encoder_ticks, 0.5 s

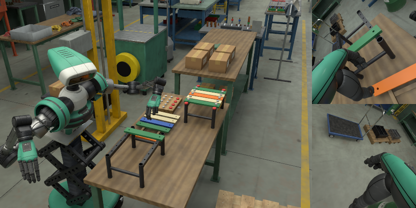R joints -25 62 88 119 62 -113 30, 285 -575 305, 0 1 -100, 70 -71 0, 96, tips 15 -12 123, 21 106 124, 4 106 125, -13 107 122, -28 104 102. L joints 65 50 -33 99 102 -96 -49, 485 200 194, 0 -1 -100, 1 100 -1, 47, tips 15 -16 125, 24 -78 125, 7 -78 125, -10 -40 66, -21 -39 60. Torso joints 196. Base. Camera 1173 -1295 1179, -35 80 -48, 92 39 -2
1767,2758,3045,3407,2757,760,2392,96,15,-12,123,21,106,124,4,106,125,-13,107,122,-28,104,102,2791,2622,1672,3171,3206,951,1494,47,15,-16,125,24,-78,125,7,-78,125,-10,-40,66,-21,-39,60,196,0,0,2048

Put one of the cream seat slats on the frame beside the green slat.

1767,2759,3045,3408,2757,760,2392,96,15,-12,123,21,106,124,4,106,125,-13,107,122,-28,104,102,2673,2780,1733,3108,3278,941,1284,47,15,-16,125,24,-78,125,7,-78,125,-10,-40,66,-21,-39,60,196,0,0,2048
